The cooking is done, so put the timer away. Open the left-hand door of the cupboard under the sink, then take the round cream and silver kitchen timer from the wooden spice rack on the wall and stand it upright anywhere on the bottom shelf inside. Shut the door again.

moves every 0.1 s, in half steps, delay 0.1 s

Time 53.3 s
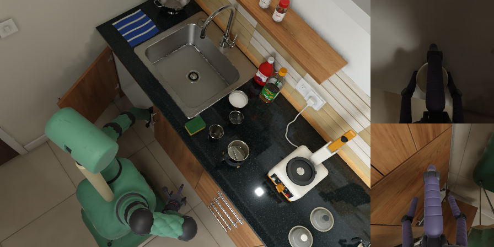C566 R527987352528571565472571435084e526862288 L492999513532587538594475478072e446948448

L500494498
hold
hold
hold
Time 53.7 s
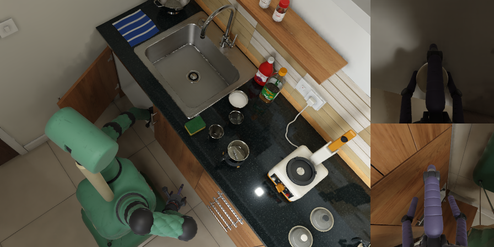C566 R527987352528571565473571435084e526862288 L492999513532587538594475478072e446948447

L498496498500500500516
hold
L498496498
hold
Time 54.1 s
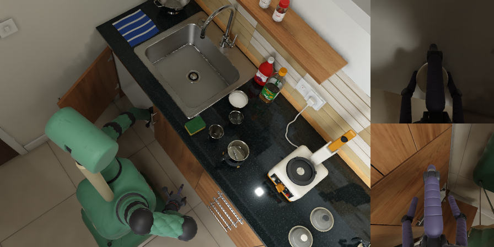C566 R527987352528571565472571435084e526862288 L492999513532587538594475478072e446948447

hold
hold
hold
L498490498
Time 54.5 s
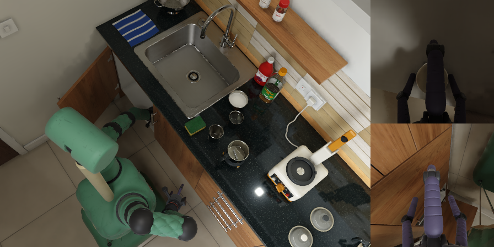C566 R527987352528571565472571435084e526862288 L492999512532587538594475478088e446948448

L494482492
L490474488
L487470481
L483462481500502500500
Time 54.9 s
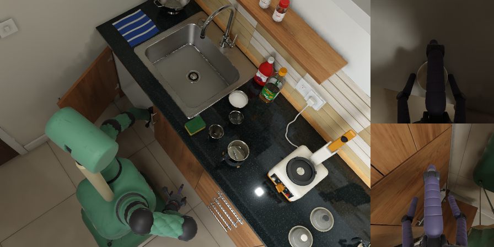C566 R527987352528571565473571435084e526862288 L491999512532587538594475478088e445946446

L479454477
L475444473502506502500e478442491
L461440464504514504500e468432491
L448434460506522506500
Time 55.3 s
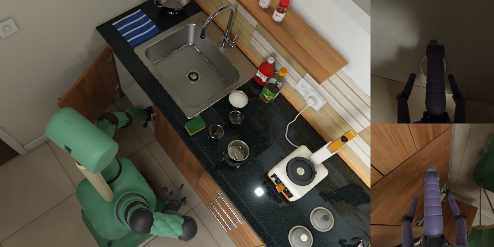C566 R527987352528571565473571435084e526862288 L488999509532586539594475477088e442938444

L430426453510530508500
L424426453510534508500
L420428449510538510500
L420428451510538510500
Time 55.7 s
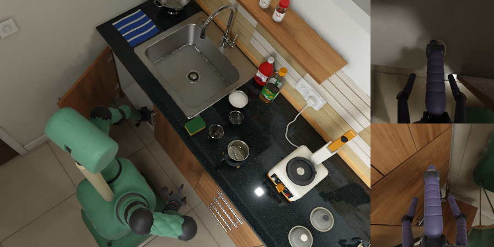C566 R527987352528571565473571435084e526862288 L477999501534586538590481461088e433923442

L428436453510534510500
L440444460508530508500
L461464472506520504500
L481482485
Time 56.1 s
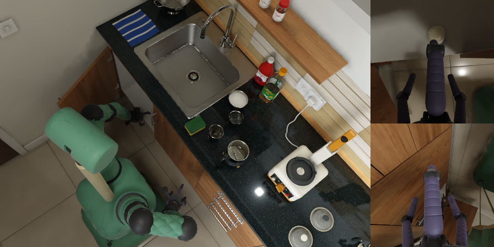C566 R527987352528571565473571435084e526862288 L464999493537586536581490442088e423908440

L494494492500504500500
hold
L500496500
L498496498500500500460
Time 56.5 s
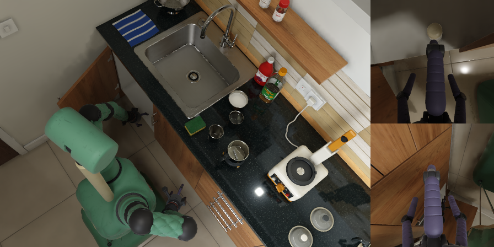C566 R527987352528571565473571435084e526862288 L462999492538586535578491438088e421905440

L482484491500502500460
L459466480500502500460
L433444469502504500500e454438502
L417430461502506500500e442420508
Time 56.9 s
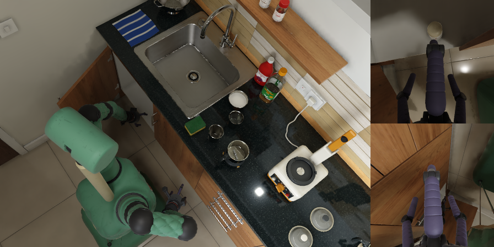C566 R527987352528571565473571435084e526862288 L459999490538586535577491437088e419903440

L408424456502508502462e436412508
L404420456502508502500
L402422454502508502500
L402420452502508500500
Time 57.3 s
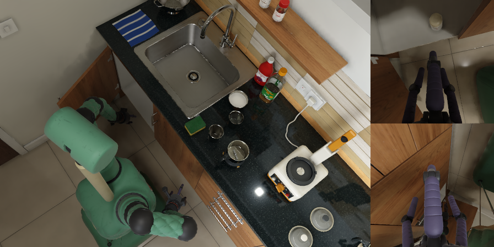C566 R527987352528571565473571435084e526862288 L443999483538586535575493434042e408887440

L402420452500508500500
L402420454500508500500
L402420454502508500500
L402422454502508500500
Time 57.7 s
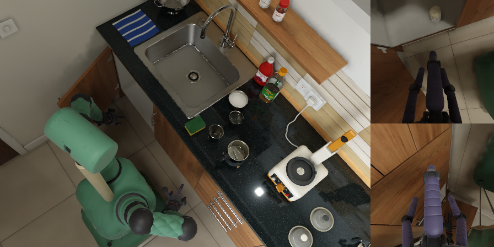C566 R527987352528571565473571435084e526862288 L425999475539585534572494431042e397872436

L402422454502508500500
L402420454500508502500
L402420454500508502500e457426462
L402420454502510502500
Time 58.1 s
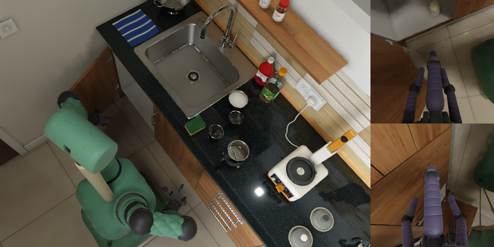C566 R527987352528571565473571435084e526862288 L408996467540585534569496428042e387858431

L400422456502510500500
L398420458500510500500
L397420462500510500500
L395420466500512502500
